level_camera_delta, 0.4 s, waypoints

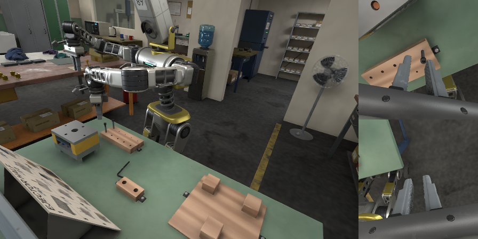R -550 299 1066, 0 100 0, -82 0 57, 17. L -352 453 821, 0 100 0, -25 0 97, 24. Base. Camera 590, 4 47 88, 100 -9 0

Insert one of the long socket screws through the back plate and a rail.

R500500500 L512526519500492500500 B500500500
